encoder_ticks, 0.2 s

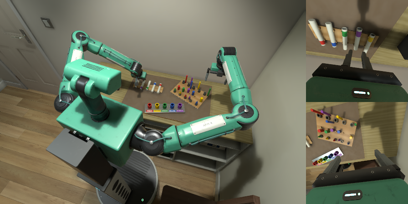R joints 113 53 -103 80 -77 97 -164, 649 -412 282, -1 0 -100, 18 -98 -1, 110. L joints 112 26 -126 110 74 -60 98, 608 121 103, 40 7 -91, -17 99 1, 30. Torso joints 649. Base. Camera -183 -379 1044, 53 27 -80, 44 -90 -1
3329,2652,873,2963,1168,3152,185,110,3327,2344,612,3300,2891,1360,3163,30,649,0,0,2048

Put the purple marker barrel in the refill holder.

3330,2652,873,2963,1168,3154,185,110,3286,2333,609,3305,2814,1357,3226,30,648,0,0,2048
